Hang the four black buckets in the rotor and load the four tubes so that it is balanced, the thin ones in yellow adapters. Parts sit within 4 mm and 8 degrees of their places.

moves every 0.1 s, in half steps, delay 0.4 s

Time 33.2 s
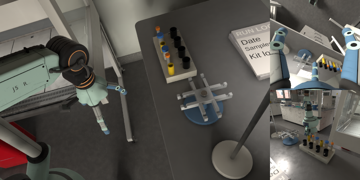C555 R443641326500600500483500599142t500418647i571541647m429541647e392554260

hold
B502502500
B507506499
B514512499
B520518498
B526523497
B531527497
B535530497
B538533497
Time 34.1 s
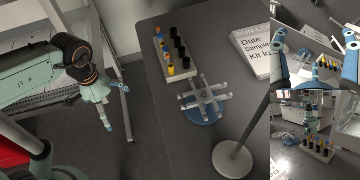C555 R447641331500600500484500599142t500418647i571541647m429541647e397554266

B540535496
B540535496
B539534496
B536532497
B533528497
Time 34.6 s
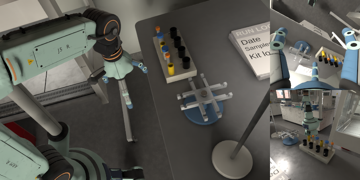C555 R463641348500600500485500599142t500418647i571541647m429541647e410554281

B529525497
B524521498
B518516499
B511510499
hold
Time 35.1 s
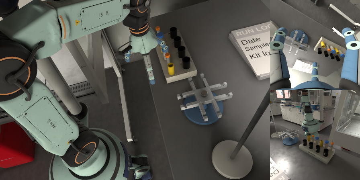C555 R482641368500600500486500599142t500418647i571541647m429541647e428554302

hold
hold
hold
hold
hold
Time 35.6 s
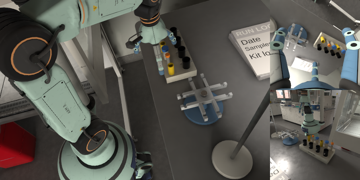C555 R488641375500600500487500599142t500418647i571541647m429541647e435554310

hold
R508506510500504500500t500504500i496498500m504498500
R521516523500508500500t500512500i490494500m510494500
R534534537500514500500i490494500m510494500
R542550548500518500500t500509499i491495499m509495499
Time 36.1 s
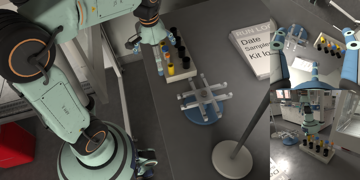C555 R488641375500600500487500599142t500418647i571541647m429541647e435554310

R546560554500520500500t500506500i491495500m509495500
R549562557501522498500t500506500i490495500m510495500
R549564557501522498500t500506500i490494500m510494500
R547564556501522498500t500507500i490494500m510494500
R547564556503522499500t500507500i490494500m510494500
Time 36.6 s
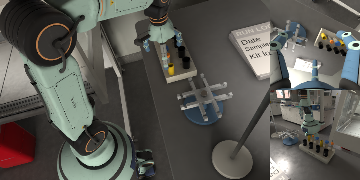C555 R497652386499600499501501600116t500433647i557533647m443533647e446557323

R548564555503522499500t500508500i490494500m510494500
R547562552501522498500t500508500i490494500m510494500
R543558550501520498500t500509500i490494500m510494500
R533542539503516499500t500509500i489494500m511494500
R522528525502510501500t500511500i495497500m505497500
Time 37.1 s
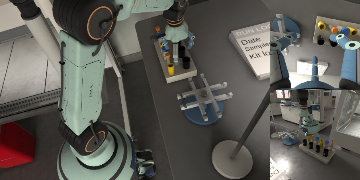C555 R510669401500600500522500598085t500444647i541524647m459524647e462567341

R510512511500504500500t500512500i495497500m505497500
R503504503t500512500
R500500500501500498500t500503499i493496498m507496498
Rt500509497i486492495m514492495
R500502500t500503500i501501500m499501500
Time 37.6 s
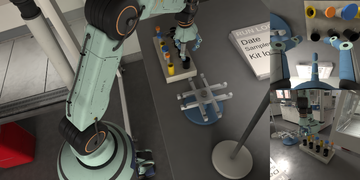C555 R518680410499600500534501594058t500457647i530517647m470517647e470575351

R498512499
R498526499
R500540500
R500548500
R500546500
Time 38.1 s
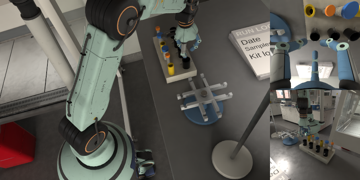C555 R518680410500600500534500594039t500469646i522513645m478513645e470576351

R498540499
R500530500
R500522500
R501512498
hold
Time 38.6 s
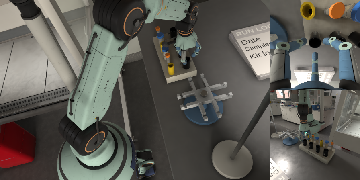C555 R518692410500600500534500594048t500468647i527516646m473516646e473579354

hold
hold
Rt500505500i496497500m504497500
hold
Rt500505500
Rt500505500i496498500m504498500
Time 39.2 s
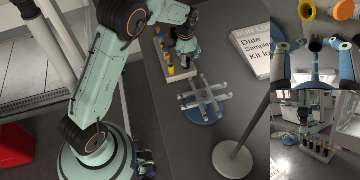C555 R518696410500600500534500594048t500468647i527516646m473516646e474581355

Rt500505500i496498500m504498500
Rt500500499i499500500m504498500
Rt500501499i498499499m501499499
Rt500505498i494496497m505497497
Rt500508498i491494497m507496497
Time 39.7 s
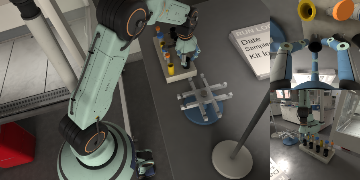C555 R518696410500600500534500594036t500475647i523514647m477513647e474581355

hold
R500490500i492495497
R500472500
R500446500
R501420498
R502406490i492494497m508496497
R503404475t500507497i491493496m509496496
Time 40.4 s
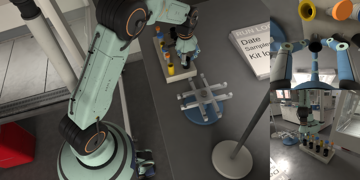C555 R518694410500600500534500594034t500476646i522513647m479512646e474581355

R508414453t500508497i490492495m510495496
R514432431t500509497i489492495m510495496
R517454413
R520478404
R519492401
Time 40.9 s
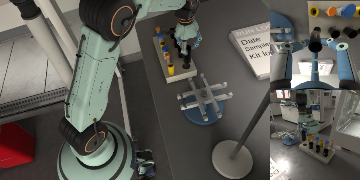C555 R519671406501600500534500594033t500476646i522513647m479512646e468573348

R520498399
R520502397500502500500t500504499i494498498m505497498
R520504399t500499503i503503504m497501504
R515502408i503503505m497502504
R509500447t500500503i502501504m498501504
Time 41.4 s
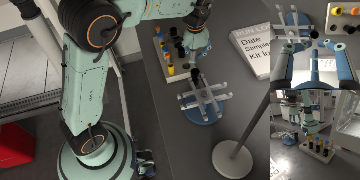C555 R524663381500600501534499594015t500484644i514507643m487508643e462564333

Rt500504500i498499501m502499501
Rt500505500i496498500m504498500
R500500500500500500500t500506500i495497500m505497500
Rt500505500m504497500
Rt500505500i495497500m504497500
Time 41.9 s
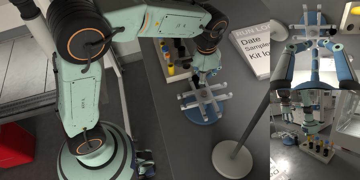C555 R528663360500600501535499594017t500484647i514508647m486508647e459561323

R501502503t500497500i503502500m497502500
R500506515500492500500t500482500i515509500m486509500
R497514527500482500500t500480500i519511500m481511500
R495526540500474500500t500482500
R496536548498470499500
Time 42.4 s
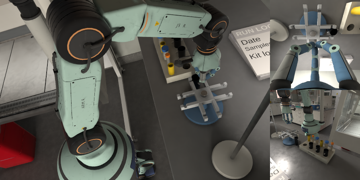C555 R528663360500600501534499594002t500492647i508505647m491505647e459561323

R496542553498466499500
R496544553500466500500
R497542551500466500500
R495542550500466500500
R496536542500472500500
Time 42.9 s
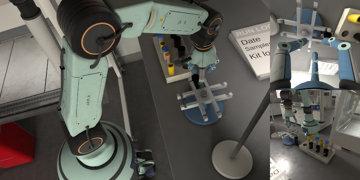C555 R526671371500600500510500599047t500468647i527516647m472516647e464564329

R497528531500478500500
R497514516
R500504504503496499500
R500500500
R500500500500500500500
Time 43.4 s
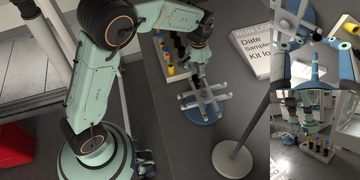C555 R525681383500600499482501598048t500468647i528516647m472516647e470570338

R500500500
hold
R500502500
R500516500
R501534498
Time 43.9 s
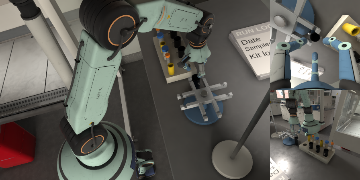C555 R525682384500600500480500598048t500468647i528516647m472516647e470570338

R501548498
R498556499
R498546499
R500532500
R500516500
hold
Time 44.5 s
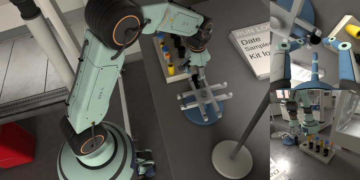C555 R525689384500600500480500598048t500468647i528516647m472516647e473572340

hold
Rt500506500i495497500m505497500
hold
Rt500506500i495497500m505497500
Rt500506500i495497500m505497500
Rt500506500i499499500m505497500
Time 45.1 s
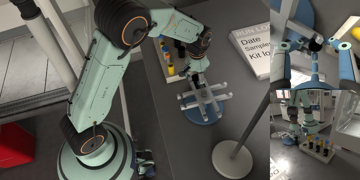C555 R525696384500600500480500598048t500468647i527516647m472516647e476575342

Rt500501499m505497499
Rt500503499i496497498m503499499
Rt500506497i491494496m506496497
R500498500t500509497i489493495m508495496
R497484507i489494496
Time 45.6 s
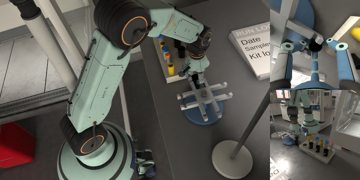C555 R525696384500600500480500598034t500476648i523514648m479512647e476575342

R494462513
R495434511
R498412504i490493496
R500400500t500509497i489492496m510494496
R500398500t500510496i488492495m511494495
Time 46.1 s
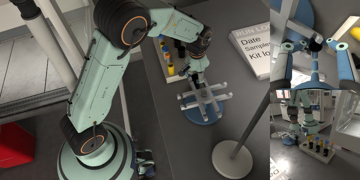C555 R525695384500600500480500598032t500477647i522513647m480512647e475575342

R502406501500504500500i487492494
R503422497500506500500
R521452479499508502500
R541478459499510502500
R559494443500514500500
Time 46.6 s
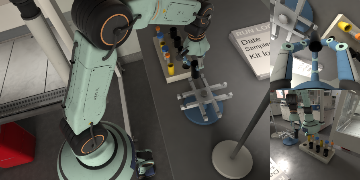C555 R524669386500600500481500598032t500477647i522513647m480512647e465566335

R570498433500516500500
R573500430500516500500
R570500433498516499500
R556506449498514499500
R538514465501512498500
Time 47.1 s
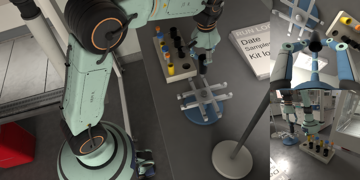C555 R534660376500600500491500600032t500477647i522513647m480512647e468566331

R519526482501508498500
R507532494498506499500
R500522500498504499500
Ri488491495m512493495
hold
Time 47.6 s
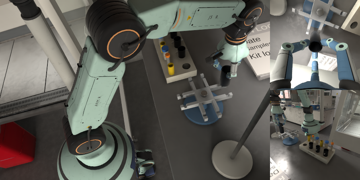C555 R550662362500600501504499600032t500477647i521513647m480512647e475570328

hold
R500506500501504503500
R501514498499506506500
R501518498
R501522498501502503500
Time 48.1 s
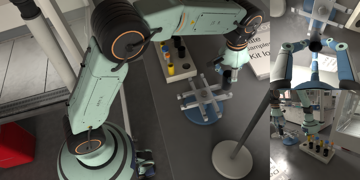C555 R550666361500600500506500600032t500477647i522513647m480511647e476571329

R500532500
R500540500500500500500
R500552500
R500558500
R500550500
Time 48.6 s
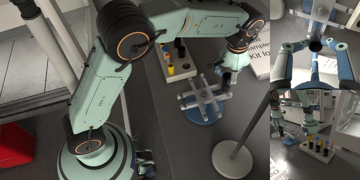C555 R550671361497600500510500600032t500477647i522513647m480512647e479573330

R500536500
R500524500
R500518500
R500510500
hold
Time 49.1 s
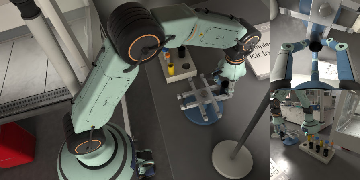C555 R550685361497600500509500600032t500477647i522513647m480512647e484577331

hold
Rt500508497i490494496m508495496
R500494500t500503499i497498499m503498499
R500482500t500499500i501500500m499501500
R498466504t500497500i503501500m497501500
R490452517500504500500t500495500i504502500m496502500
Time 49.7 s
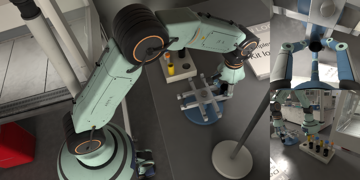C555 R550688361497600500509500600032t500477647i522513647m480512647e485578332

R481448537500506500500t500492499i506503499m493504499
R467460562500508500500t500494500i503502500m495503500
R458480582498508499500t500497500i501501499
R455496589498508499500
R455506589501510498500
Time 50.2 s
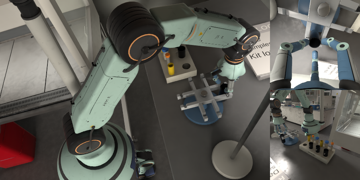C555 R549681363497600500511500599038t500473647i525514647m477513647e482576331

R453512589503510499500
R453512589502508501500
R453512589500508500500
R454512591501510498500
R455512589501510498500
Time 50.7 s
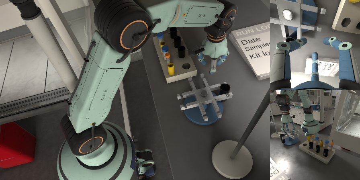C555 R537676387499600499520501598048t500468647i527516646m473516647e475575341

R453512589502508501500
R454512587502508501500
R459510580501508498500
R467508562501506498500
R479506541502504501500
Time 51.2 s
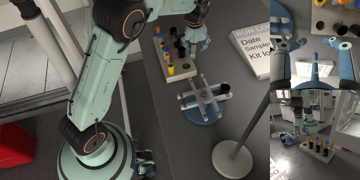C555 R525679409500600499528501596048t500468647i528516646m473516647e473578351

R491502520502502501500
hold
hold
hold
R500518500
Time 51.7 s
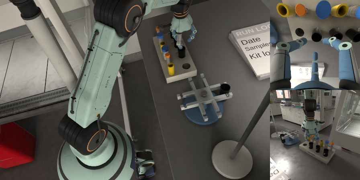C555 R515682428500600500534500594048t500468647i528516646m473516647e471584362

R499536497
R499548497
R500550500
R500542500
R500530500
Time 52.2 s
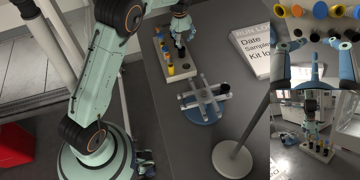C555 R515683429500600500534500594048t500468647i528516646m473516647e471585363

R500516500
hold
hold
Rt500505500i496498500m504497500
R500500500500498500500
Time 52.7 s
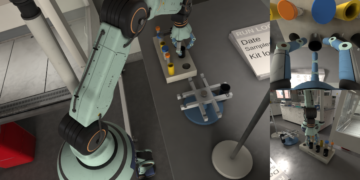C555 R514696428500600500534500594048t500468647i528516646m473516647e473589366

Rt500505500i496498500m505497500
Rt500505500i496498500m505498500
Rt500505500i496498500m505498500
Rt500501500i501500500m505497500
Rt500503499i497498499m503498499
Rt500507497i492495496m507496496
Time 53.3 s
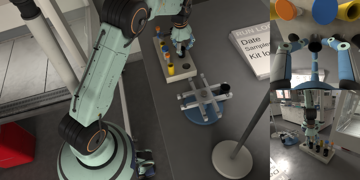C555 R514696428500600500533500594039t500473647i524514646m476513647e473589366

R500498500i491495496m507496496
R500482500
R500460500i492495497
R501434498
R502414496m507496497
R501404487t500507497i491494496m508495496
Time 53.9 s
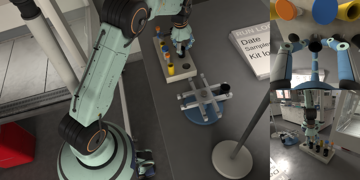C555 R514695428500600500533500594033t500475647i523513646m480512646e473589366

R503402475500502500500t500508497i490493496m509494496
R508416453t500509497i489493496m510494496
R514432431
R517456415
R519476405
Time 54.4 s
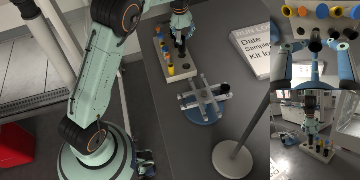C555 R515674426500600500533500594033t500476646i523513646m480512646e469581360

R519492401
R519500401
R519504401498502499500
R520504399
R520504399
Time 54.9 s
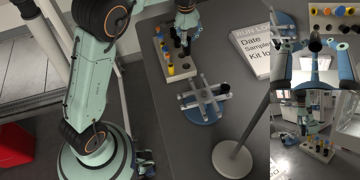C555 R519661405500600501534499594033t500476647i522513646m480511646e465570345

R520504399
R519504401
R518502403
R519504401
R519506401
